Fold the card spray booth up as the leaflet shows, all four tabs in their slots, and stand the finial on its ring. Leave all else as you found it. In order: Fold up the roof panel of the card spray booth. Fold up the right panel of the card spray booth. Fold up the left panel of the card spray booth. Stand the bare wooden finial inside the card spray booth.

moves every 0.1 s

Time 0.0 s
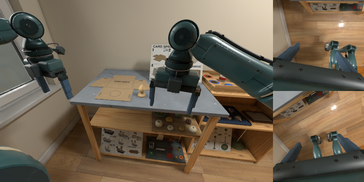C531 R527560320500600500594500466110e584536284 L424555334499600499594500466110e379514277

hold
B501501500
B503504501
B505507503
B508511504
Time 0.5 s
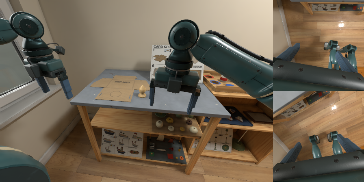C531 R527560320500600500594500466110e584536284 L424555334499600499594500466110e379514277

B510515505
B513518506
B515521508
B517524509
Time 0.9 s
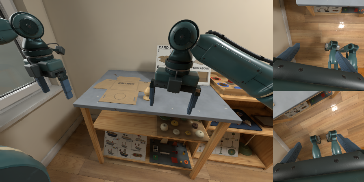C531 R527560320500600500594500466110e584536284 L424555335499600499594501466110e379514277

B519527509
B521529510
B523531511
B524533512
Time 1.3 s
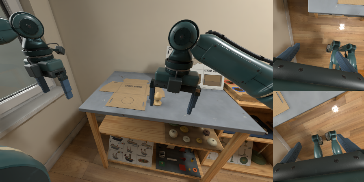C531 R527560320500600500594500466110e584536284 L424555335499600499594500466110e379514277

B525535513
B526537513
B527538513
B527538513
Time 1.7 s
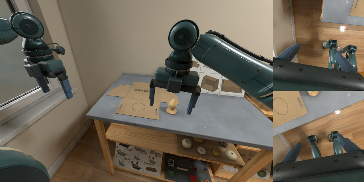C531 R527560320500600500594500466110e584536284 L424555334499600499594500466110e379514277

B527538514
B527538514
B527538513
B527537513
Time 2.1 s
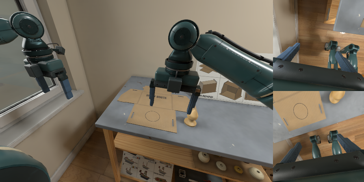C532 R527560320500600500594500466110e584536284 L424555334499600499594500466110e379514277

B526536513
B525535512
B523533511
B522531511
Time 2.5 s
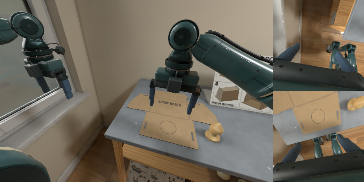C532 R527560320500600500594500466110e584536284 L424555334499600499594500465110e379514277

B520528510
B518525509
B516523508
B515520507
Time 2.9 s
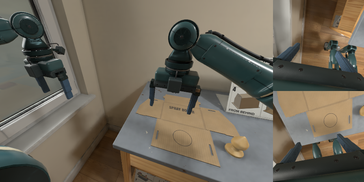C531 R527560320500600500594500466110e584536284 L424555334499600499594500465110e379514277

B512517506
B510513505
B507509504
B504506502
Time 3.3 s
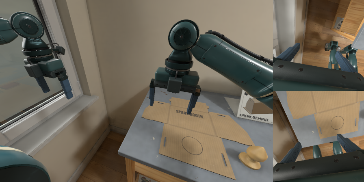C532 R527560320500600500594500466110e584536284 L424555334499600499594500465110e379514277

hold
hold
hold
hold
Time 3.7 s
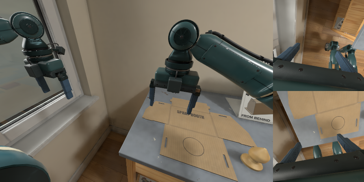C531 R527560320500600500594500466110e584536284 L424555334499600499594500466110e379514277

hold
R510508506503500499470e512495494 L501506500498500496500
R521516512506500498500e523490488 L502512499497500491500
R530523518508500497500e528488484 L503517499496500487500
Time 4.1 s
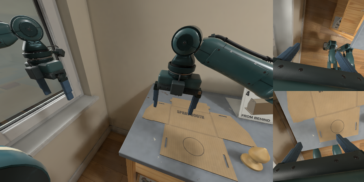C531 R532563323502600504594500466100e588534281 L425558334506600497594493466110e377518277

R535527521510500497500e528494483 L505520499495500484500e491531500
R538529522510500497500e527505484 L510521501493498484500e495518499
R536527521510500497500 L513518502493497486500e497514501
R522517513506500498500 L509512501496498491500e498518504
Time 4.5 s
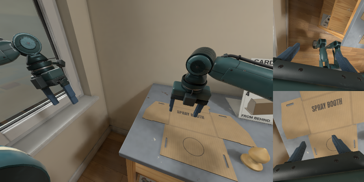C531 R547576332507598519594500466080e600535274 L429567334529595488590469470110e374529278

R508505504 L503504500499499497500e498520504
L499500500e499516504
Le500514505
hold
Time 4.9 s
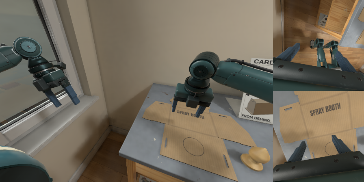C531 R549577333507598520594500466080e601536274 L429568334532594488589466471110e374536280

R499500500 Le500508504
hold
Le499505502
hold
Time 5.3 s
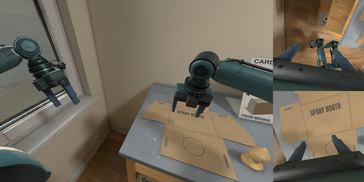C531 R549577333508598520594500466080e601536274 L429568334532594488590466471110e374538280

hold
Le500503502
hold
hold
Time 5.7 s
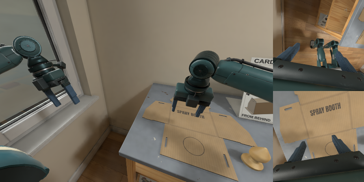C531 R549576333508598520594500466080e601535274 L430567334532594488590466471110e374539281

R501500500 L501500500500500500490e500501502
R512509507504500499500 L512503503497496498500e503506509
R528522517508500497500 L528508507494490496500e507509517
R535532520509500497500 L538510511492486497500
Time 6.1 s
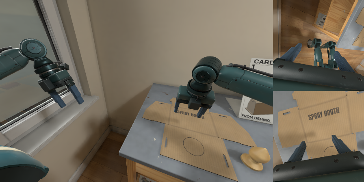C531 R553580335509597524594500466080e604538272 L433569336534593487590463476100e376542285

R533536519509500497500 L541507512492484499500e517518533
R522536513507500498500 L542503513492484501500e519506533
R510532506 L542500513493484503500e520496531
R503526502 L542501512493484503500e523497531
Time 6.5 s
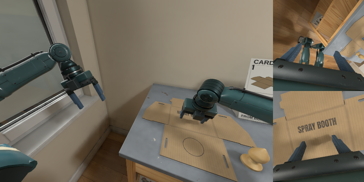C531 R565597342512593535594500466080e608546268 L454572341537591484593463506100e384546299

R501519501 L542502512492484503500e528503532
R494517500500500500500 L542502513492484503500
R483517500 L543502514492484503500
R500502501500500500500 L500501502500500500500
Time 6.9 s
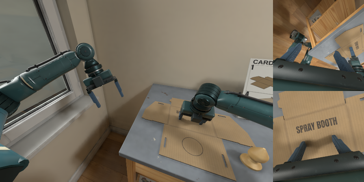C531 R563598343514592537594499466080e607547269 L472572347536591482590471533100e397547313

R507502501
hold
hold
hold
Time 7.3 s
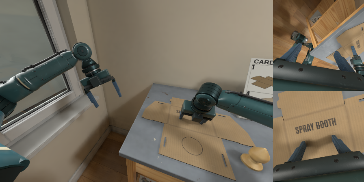C531 R565598343514592537594499466080e608547268 L468572346537591482591468526100e394547310

L501501500499499500500
R500506500 L511500503498496501500
R498509500 L523500507496492502500
R490509500 L534501510494488503500
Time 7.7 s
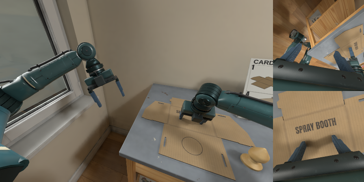C531 R565598343515592538594499466080e608547268 L473572347537591482590471533100e398548313

R479510500 L541501513493485503500
R466510499 L543500514492484503500
R459510498 L543500514492484504500
R456510497e475502519 L543502514492483504500e538493518
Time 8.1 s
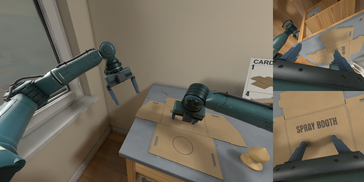C531 R554598343515591538594499465080e602548274 L491572353536591480581481556100e414547323

R456510495e473501519 L543504513493483503500
R456510492 L541506514493484503500
R458510488 L539509515492484503500
R462510481 L537514516492484503500
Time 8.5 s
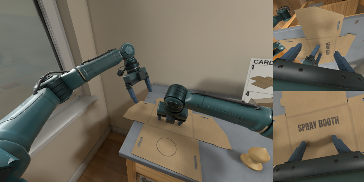C531 R537598341515591538594499465079e591547280 L509575358536591478565493576100e431545329

R468510474 L535519516493484503500
R480511471497499501500 L533524516493483504500
R490511473 L530527516493484504500
R496511481 L525525515494487503500
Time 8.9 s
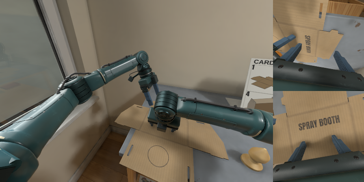C531 R528598331515591539594500465080e589549282 L524584365536590476544506590100e448547330

L519521512496489502500
L510512506498494501500
hold
hold
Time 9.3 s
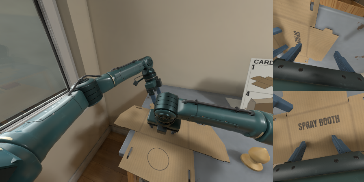C531 R528598330515591539594499466080e589549282 L529590368536590476535511593100e456549329

R500511497 L503507501500501499500
R500511499 L507514500
L507518500500501500500
L505518500
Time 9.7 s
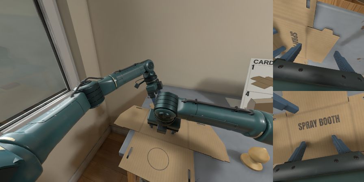C531 R528598330514591538594499466080e589549282 L531594368536590476536510593100e458551329

L502516501500501500500
L501511501
L500507501
hold
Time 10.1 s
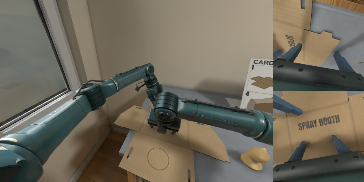C531 R528598330515591538594499466080e589549282 L532598368537590476537509592099e458553329

hold
L499503497
L497501494
L497501491
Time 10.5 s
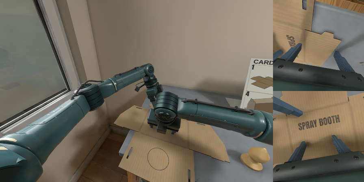C531 R528598330514591538594499466080e589549282 L531598367537590477537509593100e456553329

L497500492
L498499495
L499497496
L499493496
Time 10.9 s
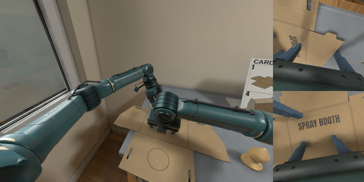C531 R528598330514592537594499466080e589549282 L530597365537590477536509593102e454554329

L499490495e498493501
L499487494e497490501
L498484492
L497482490
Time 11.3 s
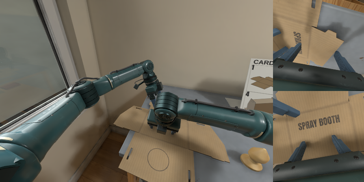C531 R528598330514592537594499466080e589549282 L530592364537590478536508593102e452550330

L496482488
L495483485
L495485486
L500493497
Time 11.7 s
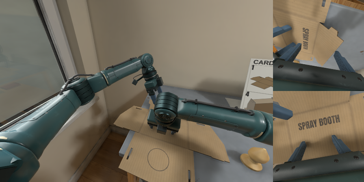C531 R528598330514592537594499466080e589549282 L528584360537590478536508593101e448548330

L505502510
L508513519
L508524519
L505530511
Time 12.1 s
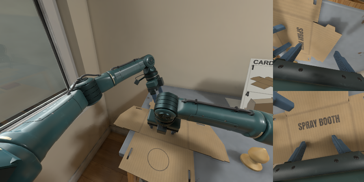C531 R528598330514592538594499466080e589549282 L531588366536590475537510592100e457548330

L501529503
L497516495
L495502489
L495488488
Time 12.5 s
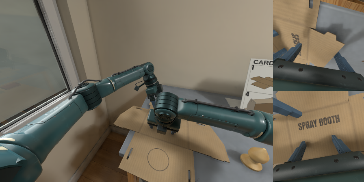C531 R528598330514592537594499466080e589549282 L530595364536590476537510592101e454553329

L494481486500500500500e483490503
L492481481502500500500e475493501
L490486478505500499468e470498500
L493496485504501499500
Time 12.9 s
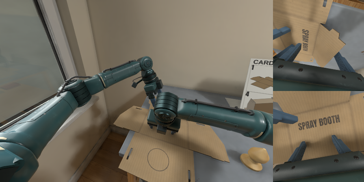C531 R528598330514592537594499466080e589549282 L528586358540590483536502593099e443550330

L496504493502501500460
L500505498500501500460
L500505498498500501460
L500505498498500502460
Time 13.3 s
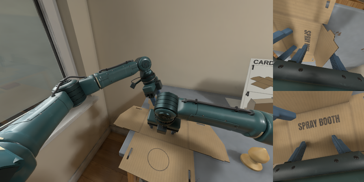C531 R528598330514592538594499466080e589549282 L527585357541590486536498593063e441550330

L499505499498501501460
L500503500499501501460
L500503500499500501460
L500502500499500500464
